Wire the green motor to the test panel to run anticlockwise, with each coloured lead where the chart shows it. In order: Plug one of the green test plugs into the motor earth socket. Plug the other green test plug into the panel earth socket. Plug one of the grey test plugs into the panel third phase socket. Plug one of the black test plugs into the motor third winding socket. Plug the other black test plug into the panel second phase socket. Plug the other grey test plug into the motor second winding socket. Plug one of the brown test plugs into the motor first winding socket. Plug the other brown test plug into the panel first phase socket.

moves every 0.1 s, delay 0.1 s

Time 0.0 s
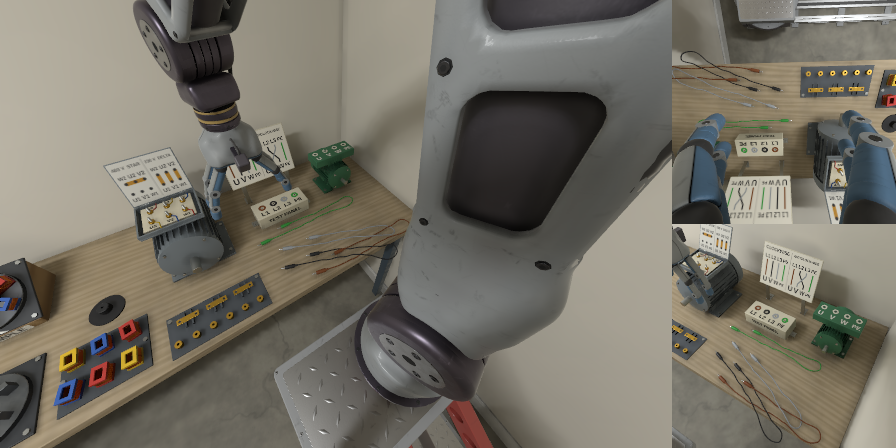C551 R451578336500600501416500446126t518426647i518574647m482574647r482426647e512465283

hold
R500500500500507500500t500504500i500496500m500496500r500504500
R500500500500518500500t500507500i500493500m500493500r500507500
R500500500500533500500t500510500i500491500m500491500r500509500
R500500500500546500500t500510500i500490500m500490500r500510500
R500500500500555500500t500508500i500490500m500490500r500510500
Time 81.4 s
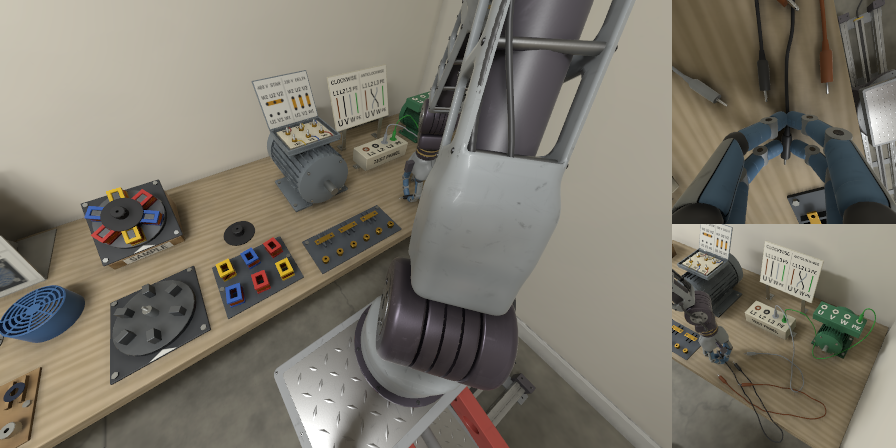C551 R560621384506600506523505403000t518498647i518510647m482514646r482491646e542481329

R509464528515493495500
R510465536516492494500
R512467539516491494500
R513470543516490493500
R514472545516490492500
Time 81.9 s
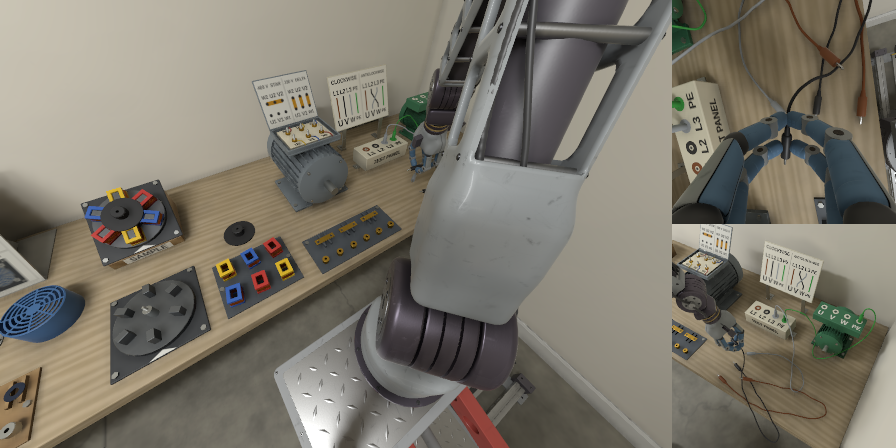C551 R565603401512594533538526411000t519498647i518509647m482514646r482491646e539475318

R514475546515491491500
R514476547515491491500
R515478548514490491500
R515479548514490490500
R514481546513491490500
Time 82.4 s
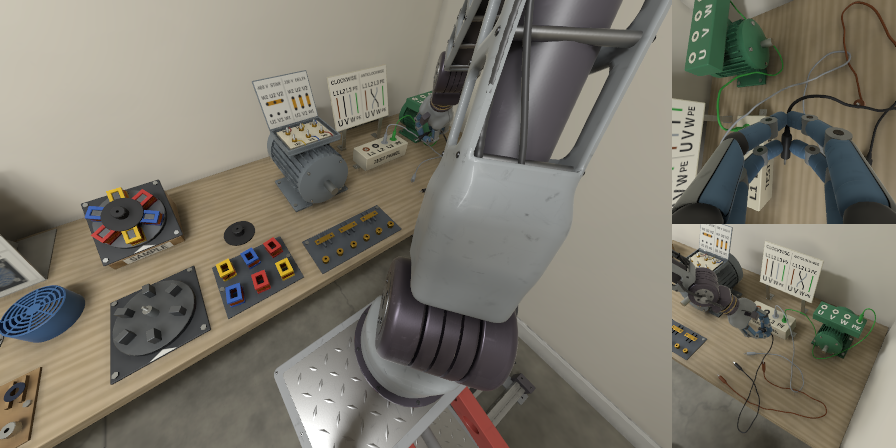C551 R573590425518580557557539428000t519498647i518510647m482514646r482491646e541476321

R513483544513492490500
R514484544513492490500
R514485545513491489500
R514486545513491488500
R514487544513492487500
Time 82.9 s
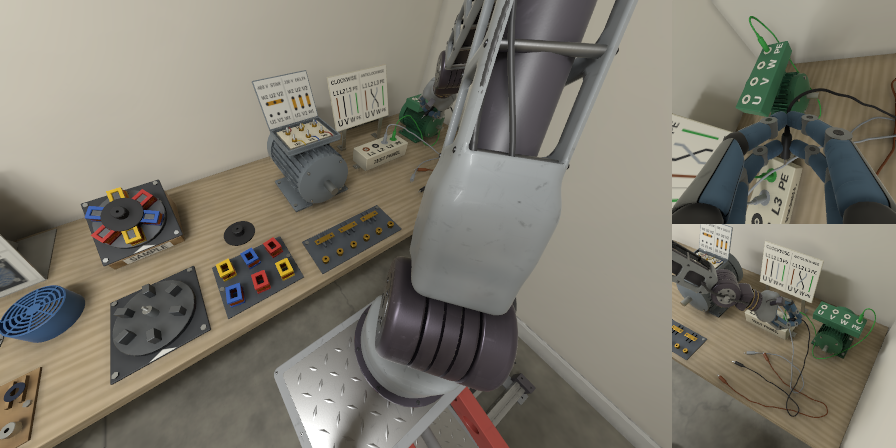C551 R580580449521561576574541447000t519498647i518510647m482514646r482491646e544482330

R514488542513493487500
R513489541512493486500
R511491539512493486500
R510492537512493486500
R510494533512493485500
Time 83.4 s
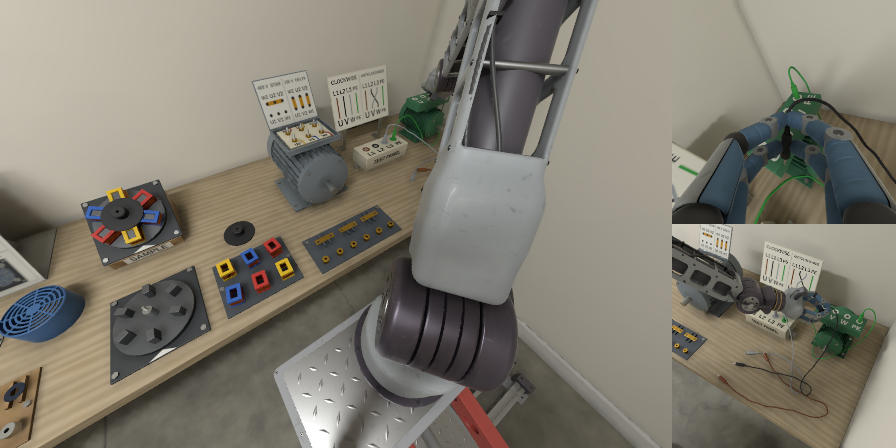C551 R586574471522539589589530465000t519498647i518510647m482514646r482491646e548492341

R509495531512494485500
R508497528512495485500
R507497525512495485500
R506499520512495485500
R505501517511495484500
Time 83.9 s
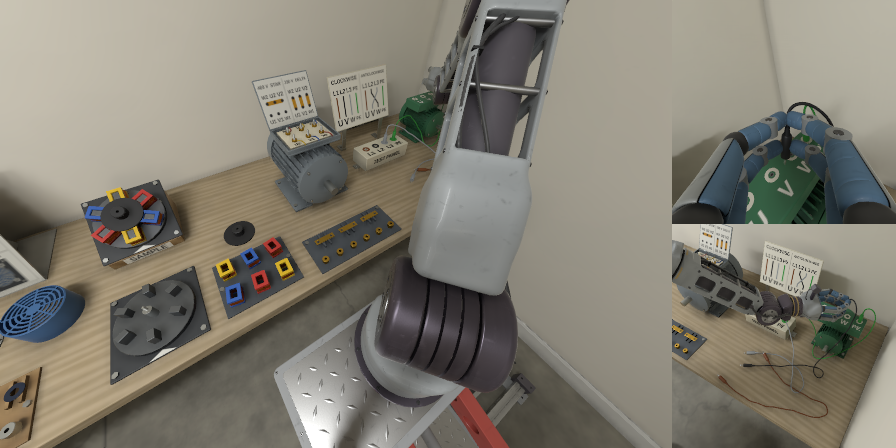C551 R590571485520514597597511479000t519498647i518510647m482514646r482491646e553505351

R504502513510497486500
R502503508508498489500
R501503504505498492500
R501503501503499495500
hold
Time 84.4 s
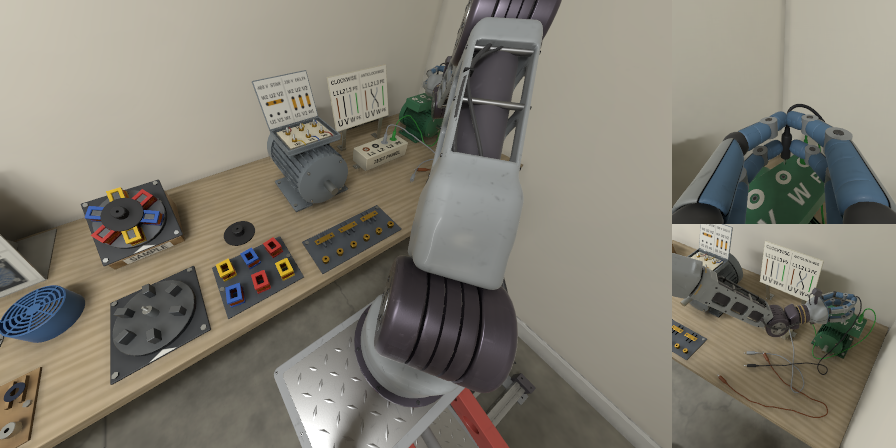C551 R592572490516497599598493484000t519498647i518510647m482514646r482491646e556515358

R499501500
hold
hold
hold
R499506501499500500500
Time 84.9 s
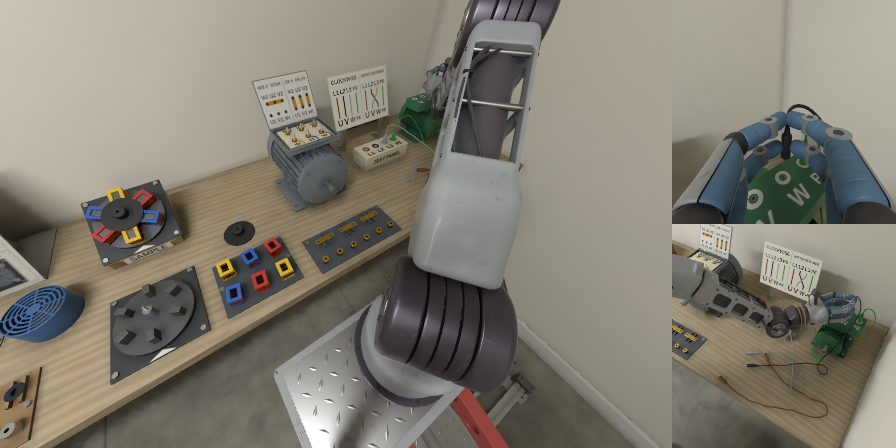C551 R592572490516496599598493484000t519498647i518510647m482514646r482491646e556516358

R498510501498500501500
R498512501
R500509500
R500509500
R500507500
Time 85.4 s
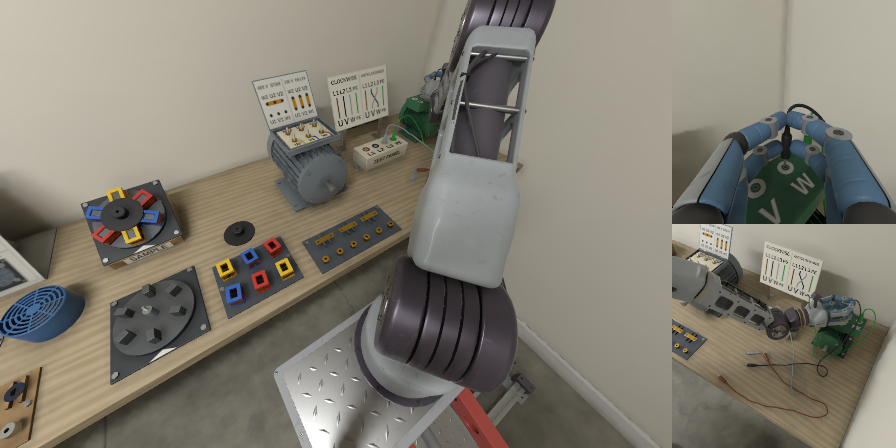C551 R591577491516498599598493484000t519498647i518510647m482514646r482491646e556518359

R500507500
R500507500
R500505500
hold
hold
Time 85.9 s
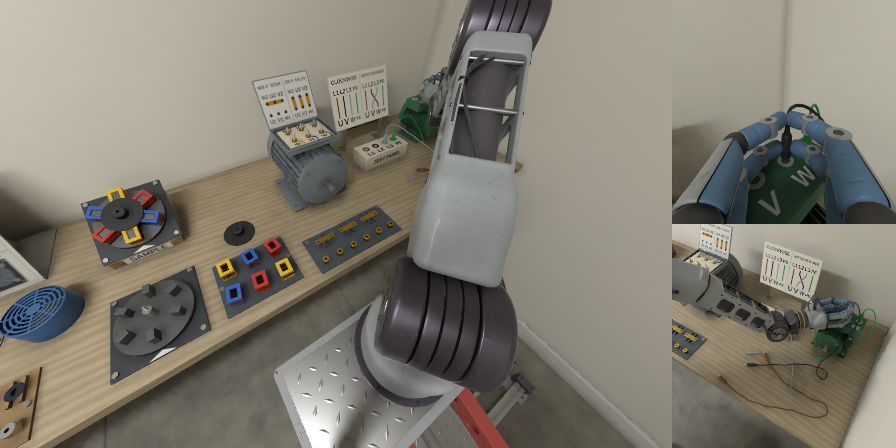C551 R591579491516498599598493484000t519497647i518510647m482514646r482491646e556520360

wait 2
R500504500t500515492i500477489m500480491r500518491
R500507499t500523486i500466479m500469483r500529482
R500510499t500529480i500459471m500461475r500537474
R500511499
R500512500
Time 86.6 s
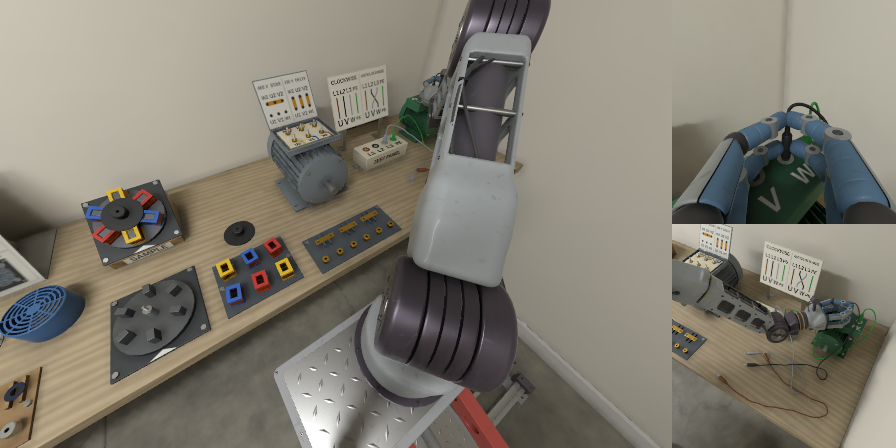C551 R591580490516498599598493484000t519498647i518508647m482513646r482492645e557521361

R500511501
R500512501
R500513501
R500514501
R500515501
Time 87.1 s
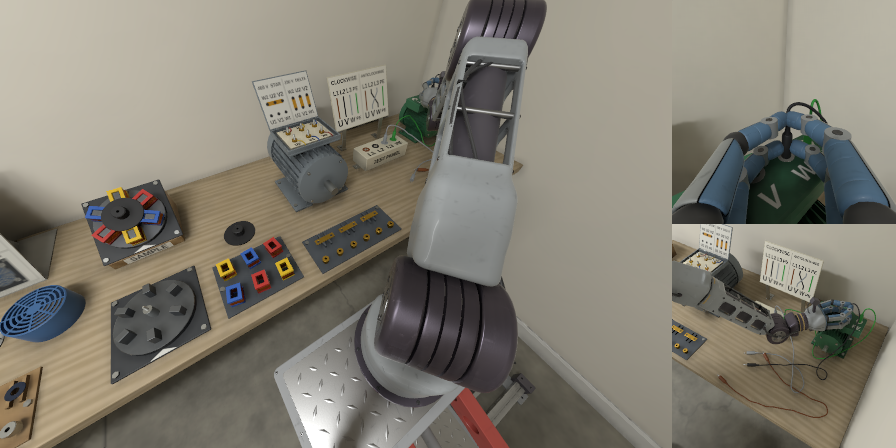C551 R591581491516496599598493484000t519498647i518509647m482513646r482492645e557522361

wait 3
R501509501
R501504501
R500501501
R500498501t500528481r500535476
R501498501t500518487i500470481m500470484r500526484
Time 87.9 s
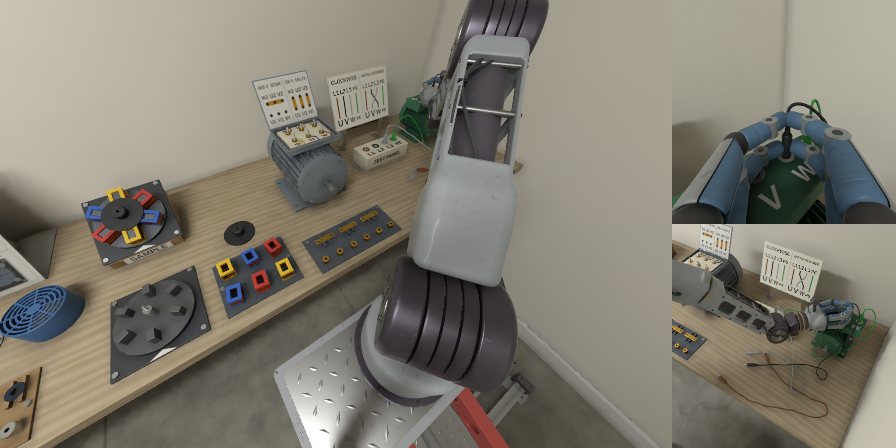C551 R591581491516498599598493484000t519498647i518508647m482513646r482492645e557521361

Rt500499496i500492494m500489495r500506496
R502499500t500484500i500509499m500504500r500490501
R502499498500500500500t500483501i500513501m500507501r500489502
R500499494498500500500t500485501i500515501m500508501r500489501
R498498488496500501500t500495500i500507501m500505501r500494501
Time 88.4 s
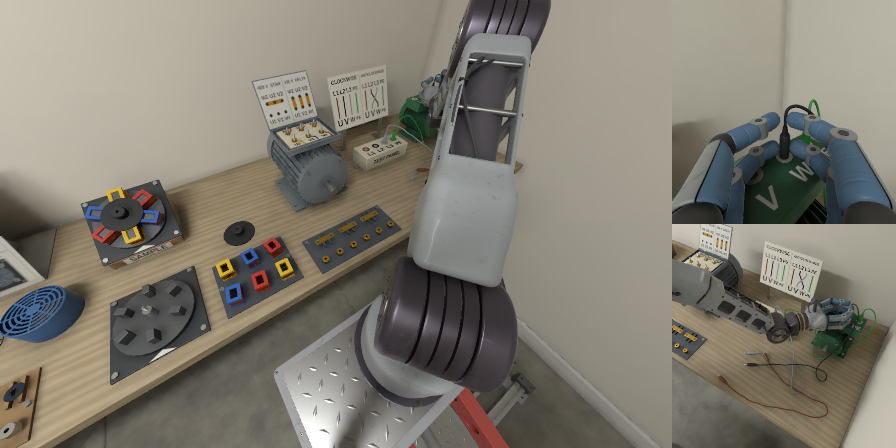C551 R592581490516499599598493484013t519485646i518514646m482516646r482485646e557521360

R497498482493501503500i500502500m500501500r500499500
R496498477489502504500i500499500
R495498471485503504500t500501500
R494498465483504505500
R494499462482505506500
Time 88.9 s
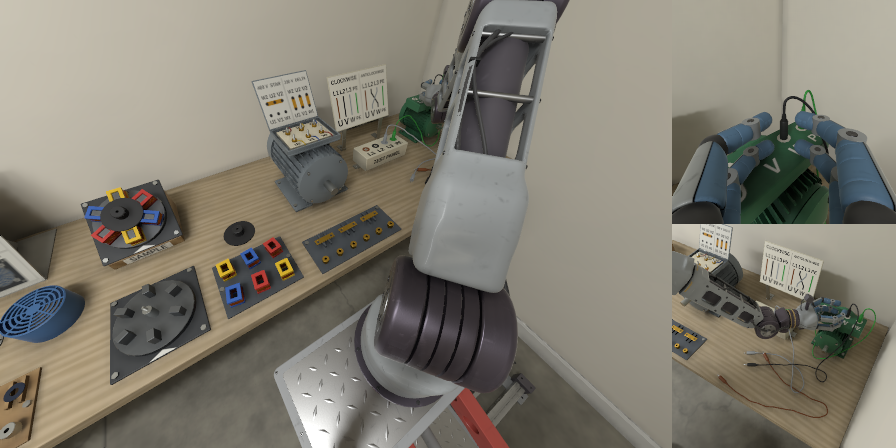C551 R590580480518514597598495482024t519480646i518520646m482520647r482480647e555508353

R493500461482505506500
R493501460481505506500
R494502459481505506500
R494503459482505506500
R494504459482505507500
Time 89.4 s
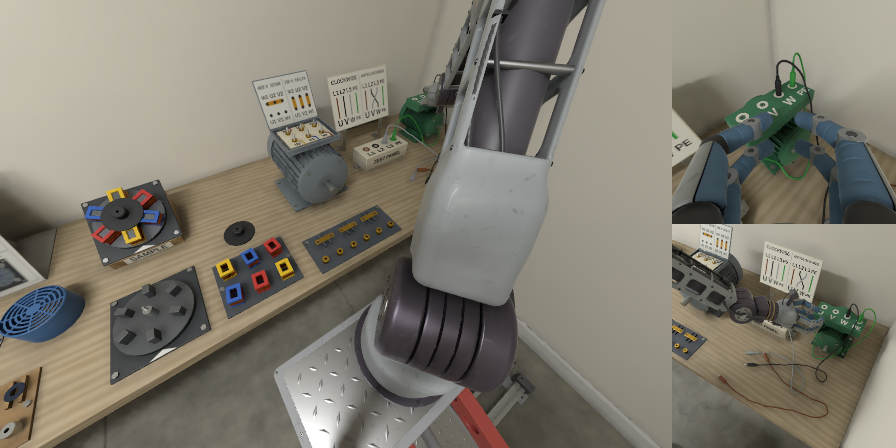C551 R587581460523546586597499475023t519480646i518520646m482520647r482480647e549491339

R493505459482505507500
R494506460482505507500
R494508461482505507500
R495508462482505507500
R495509463482505507500
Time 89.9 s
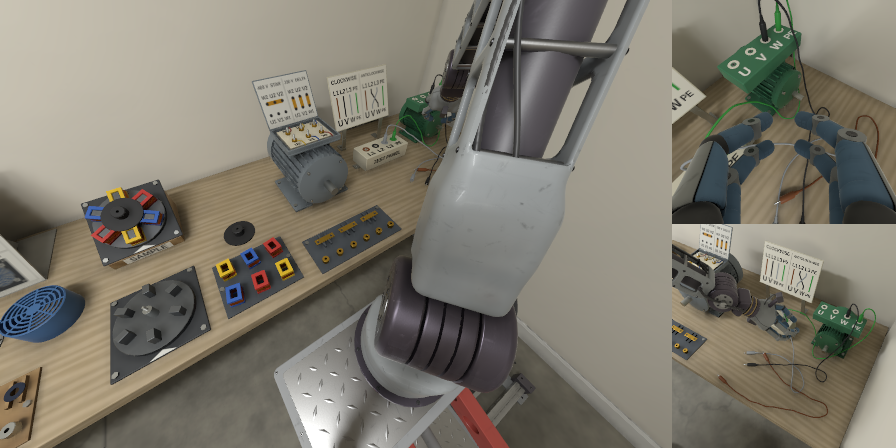C551 R583585439523572566594501466023t519480646i518520646m482520647r482480647e545481327

R495510464482505507500
R495510466483505507500
R495510468483505508500
R496511470482504508500
R496512472482504508500
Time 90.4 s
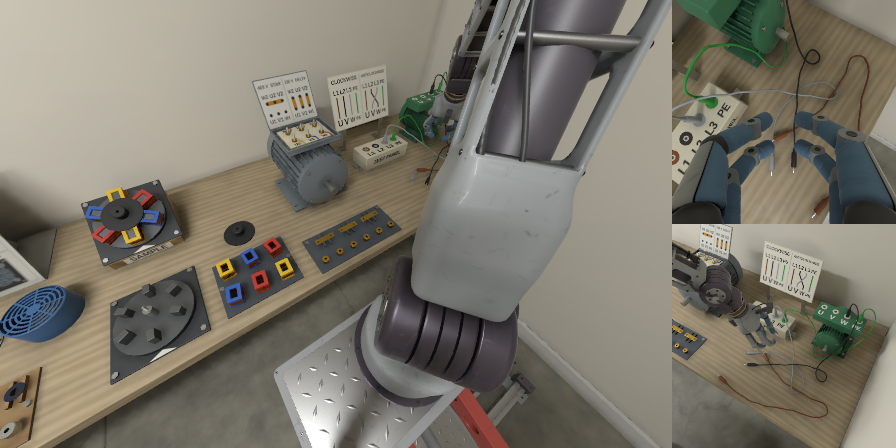C551 R581591420517590539590502457023t519480646i518520646m482520647r482480647e544478323

R497512476483505508500
R497511479483505508500
R498508486486504507500
R499506491489503505500
R500504496493502503500
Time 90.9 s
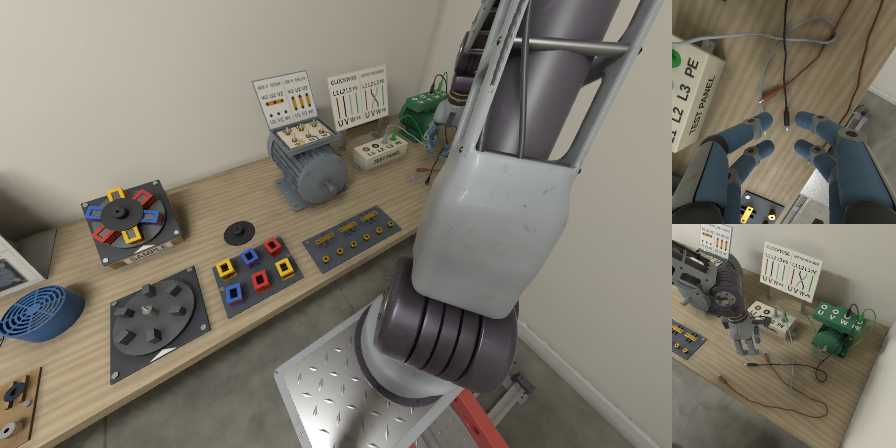C551 R579597407505599511587501450023t519480646i518520646m482520647r482480647e547481327

R500503499496501502500
R500501500498500501500
hold
hold
hold
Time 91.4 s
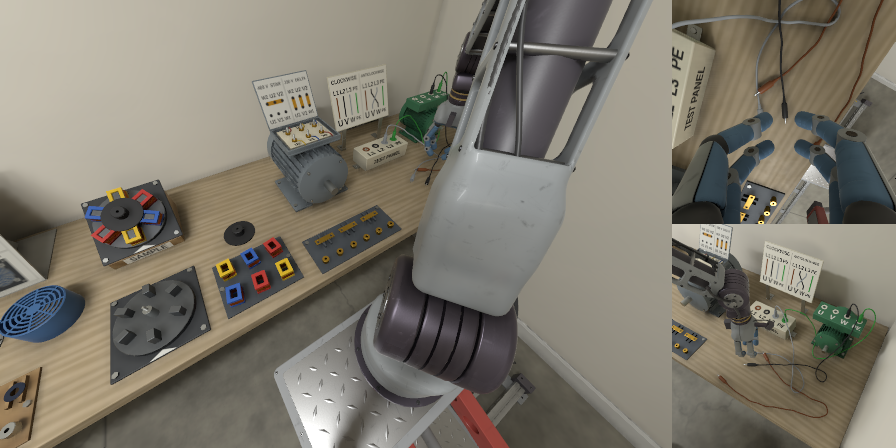C551 R578598406502600503586500449023t519480646i518520646m482520647r482480647e548484330

hold
R502510502
R503522504500499500500
R504538506500498500500
R503546506501497500500
R502546504
R501536502500499500500
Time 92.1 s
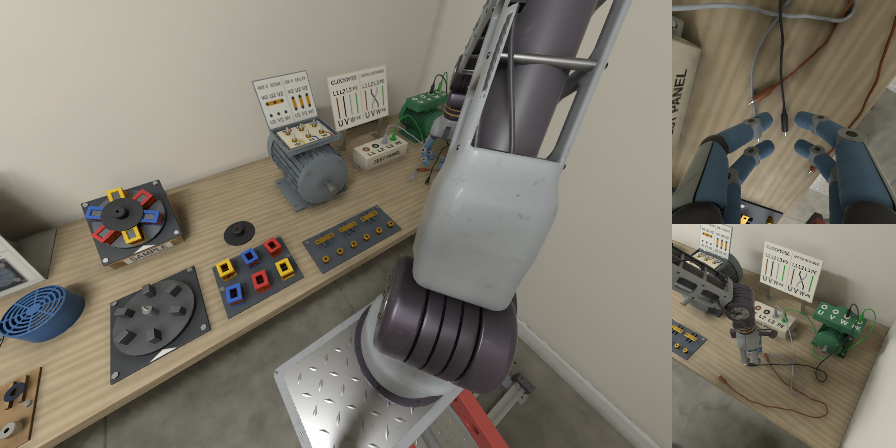C551 R580611408502600503587500451023t519480646i518520646m482520647r482480647e551490337

R501526501500499500500
R500519501
R500513500
R500509500t500501500i500499500m500498500r500502500
R500505500t500504500i500495500m500495500r500505500
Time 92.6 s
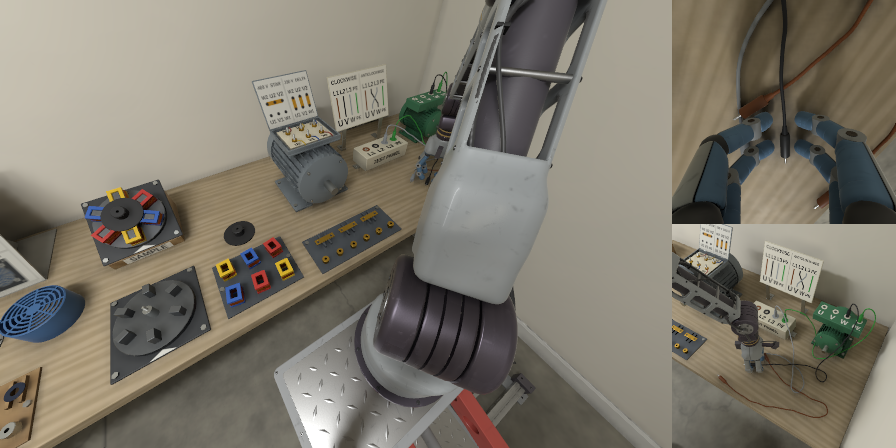C551 R580625408502600503588500452023t519480646i518520646m482520647r482480647e554496343

R500504500t500504500
Rt500504500i500495500m500495500r500505500
R500505499t500504500i500495500m500495500r500505500
Rt500504500i500495500m500495500r500505500
R500506499t500504500i500495500r500505500
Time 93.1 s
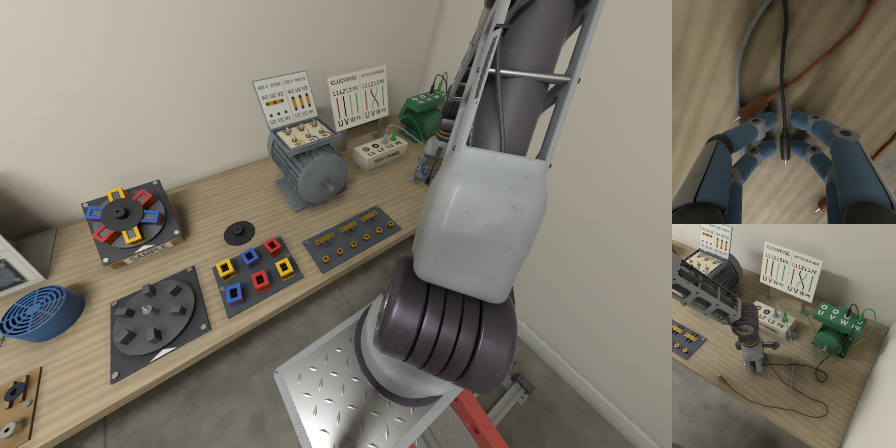C551 R580625409501600503588500452012t519486646i518514646m482515646r482483646e554497343

R500507499t500504500i500495500m500496500r500505500
R500508499t500504500i500495500m500496500r500505500
Rt500504500i500495500m500496500
R501509499t500505500i500495500m500496500
Rt500505500i500494500m500501501r500502501
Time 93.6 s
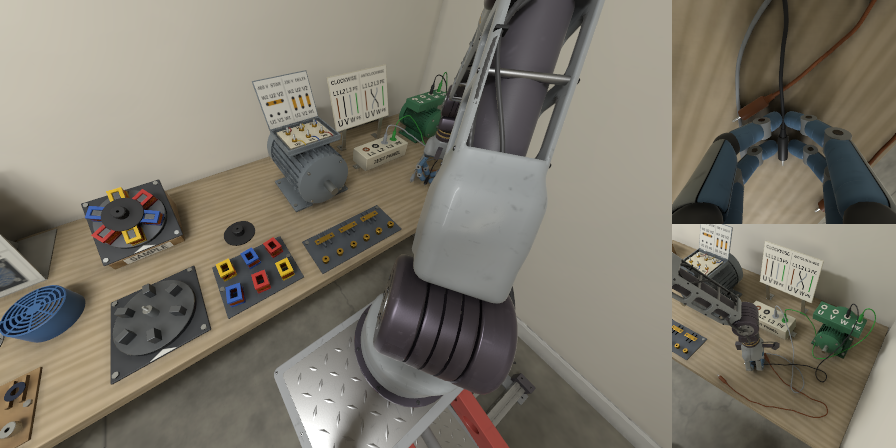C551 R580625409501600503588501452001t519491647i518508647m482511646r482485646e554497344

Rt500503498i500496498m500498499r500503499
Rt500508496i500489495m500492497r500509497
Rt500512494i500484492m500486494r500515494
Rt500513495i500482492m500484494r500516495
Rm500485494r500516495
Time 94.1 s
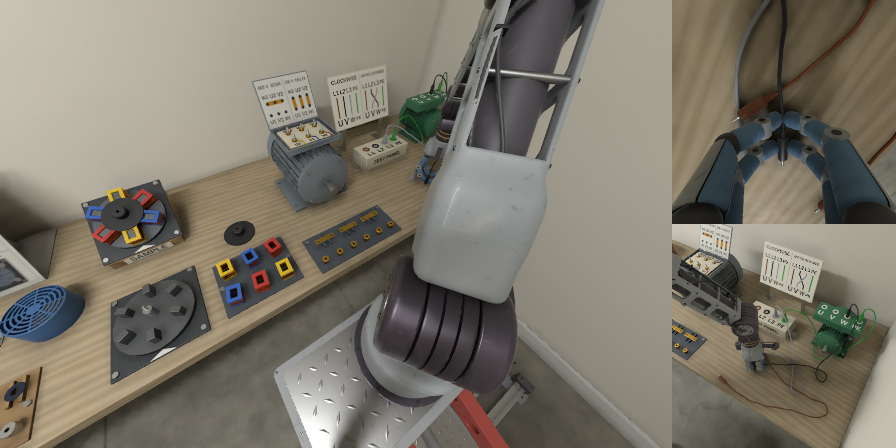C551 R580625409502600504588500452000t519491647i518507647m482510646r482486646e554497344

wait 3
Rr500515494
hold
hold
R499502500501500500500
R498495500502500499500
R494486502505498498500t500513494
R490478504508496496500
R484475505511494495500
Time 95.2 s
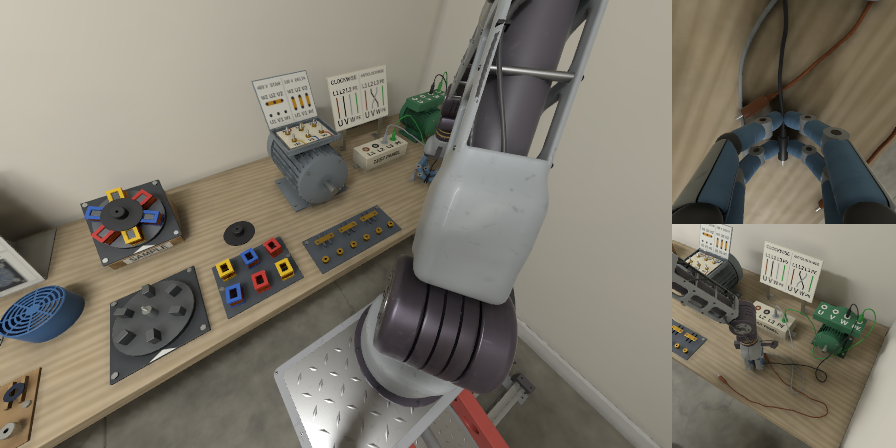C551 R579623409503600507588501453000t519492647i518508647m482510646r482487646e553494341

R481476507514493494500
R478478509516492494500
R477480510517492494500
R476482510516492494500
R476484510516492495500
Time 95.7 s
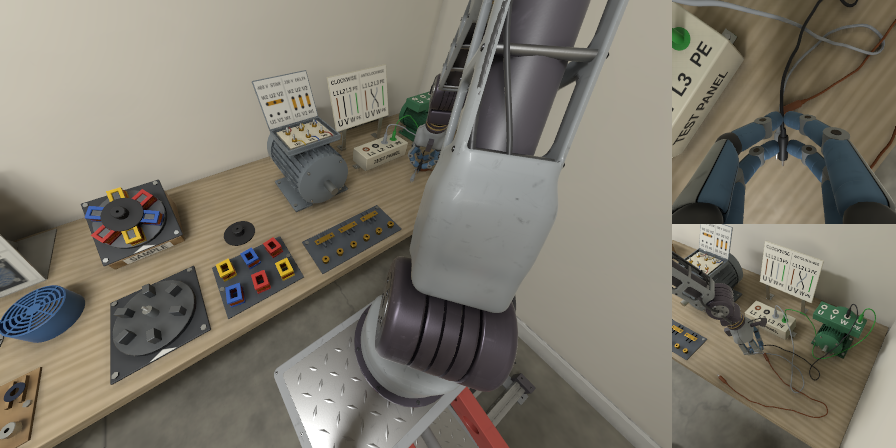C551 R570611414511594532594501465000t519492647i518508647m482510646r482487646e544483331

R475486511516491495500
R476487512517491495500
R475489513517492496500
R476489512517492496500
R476490512517492497500
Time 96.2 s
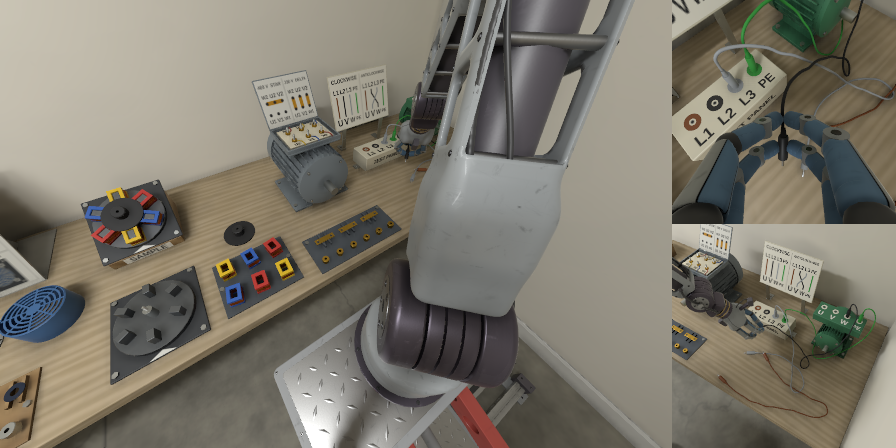C551 R558603420512580559598501479000t519492647i518508647m482510646r482487646e538479326

R478492513517492497500
R478494513518492497500
R479494513518492497500
R481494513518493498500
R482496513518493499500
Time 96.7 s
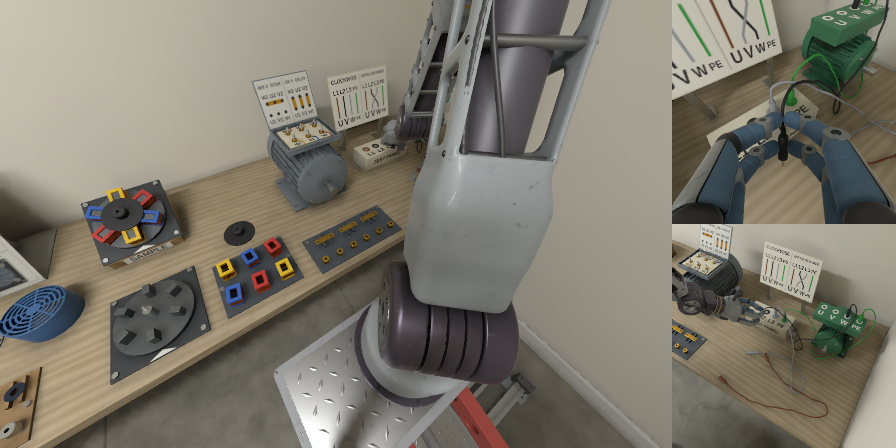C551 R546598427506558582600499493000t519492647i518508647m482510646r482487646e534481329

R484497512518494499500
R486498512519494499500
R488499512519495499500
R490501511519495500500
R492502510519496500500
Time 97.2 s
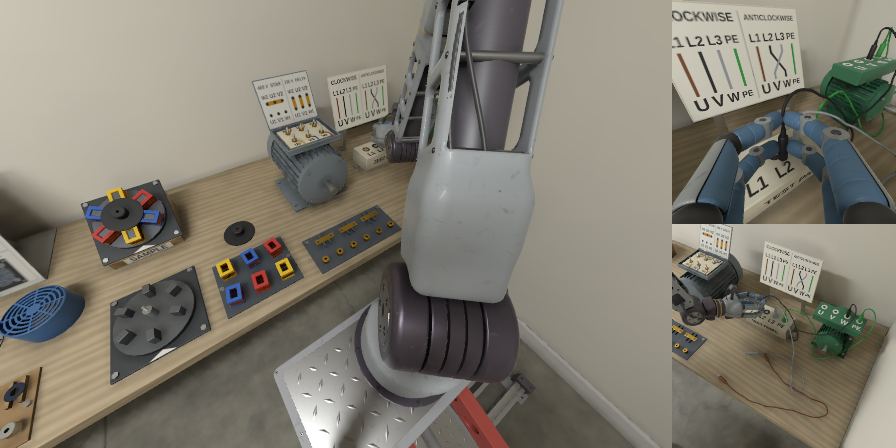C551 R538596434498529596600497503000t519492647i518507647m482510646r482487646e534489340

R495504508519496500500
R497504506516497501500
R499504503513498501500
R499502502509499501500
R500503501
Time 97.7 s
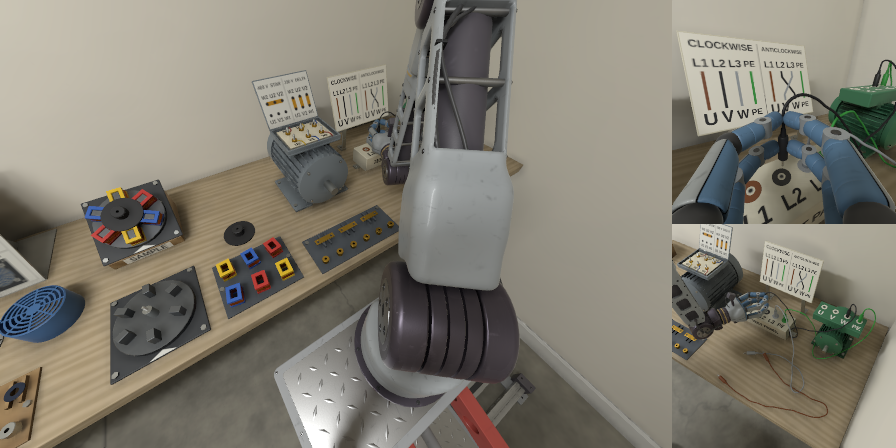C551 R535596438492501600600496508000t519492647i518507647m482510646r482487646e536504354

R500502501502500500500
hold
hold
R500499500
hold
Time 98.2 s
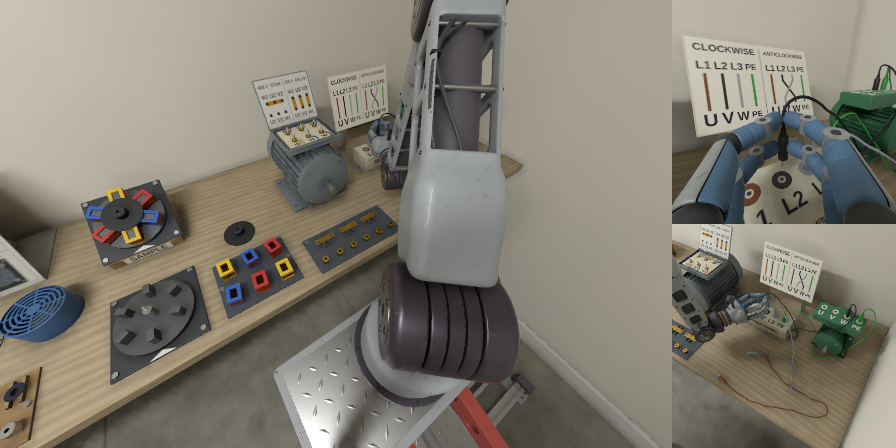C551 R535597438492496600600496508000t519492647i518507647m482510646r482487646e537507356

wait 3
R499505499499500500500
R499509499498500500500
R499511499
R500509499
R500509500
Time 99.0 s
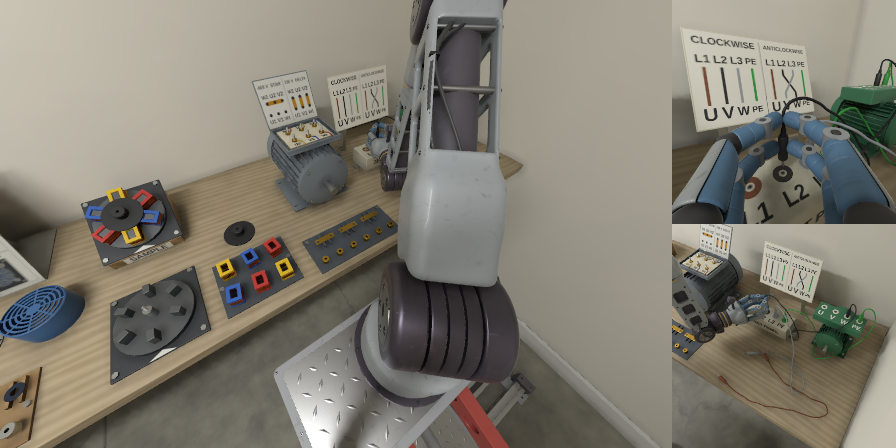C551 R534600438492498600600496508000t519492647i518507647m482510646r482487646e537508357

R500508500
R500507500
R500507500
hold
hold
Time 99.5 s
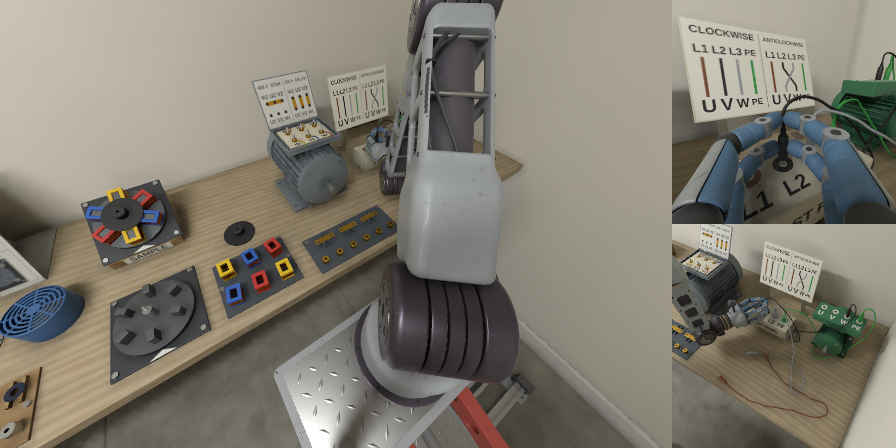C551 R534603438492498600600496508000t519492647i518507647m482510646r482487646e537512360

hold
R500504499t500516492i500478489m500481491r500519492
R500507498t500524486i500467479m500469482r500530483
R500509498t500530481i500460470m500462474r500538476
R500511499i500459470
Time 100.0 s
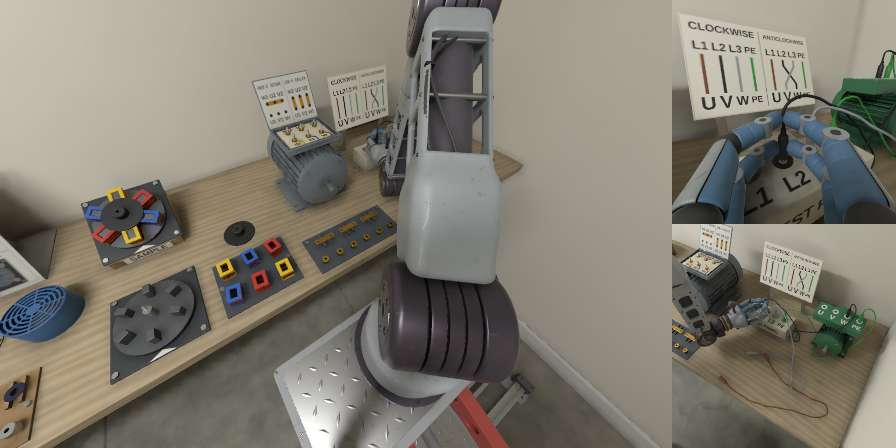C551 R534605438492497600600496508000t519492647i518507647m482509646r482487646e537513360

R500512500
R500511500r500538476
R500510500
R500511500
R500512500
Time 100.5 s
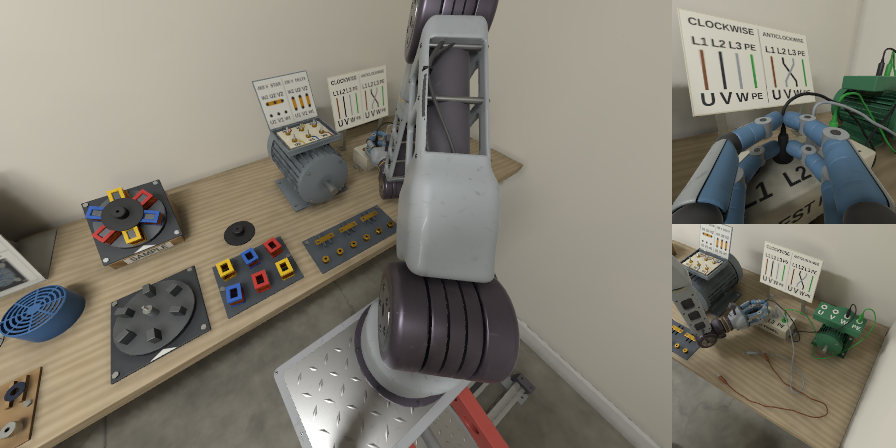C551 R534606438492496600600496508000t519492647i518507647m482509646r482488646e537515362

R500513501
hold
hold
hold
R500508500
R500503500
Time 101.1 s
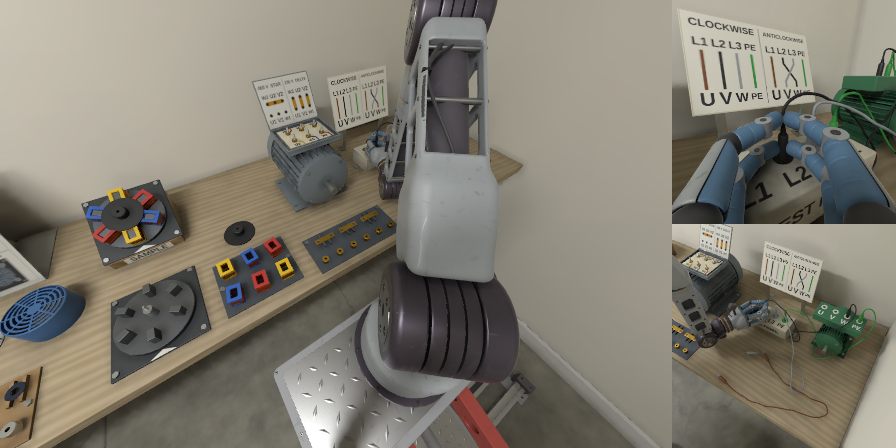C551 R534607438492496600600496508000t519492647i518507647m482509645r482488646e537516362

R500500501498500499500
R500498501m500463475r500537476
Rt500521487i500470480m500473483r500529484
R499499500t500503496i500493494m500493496r500509496
Rt500490499i500510499m500509500r500495500
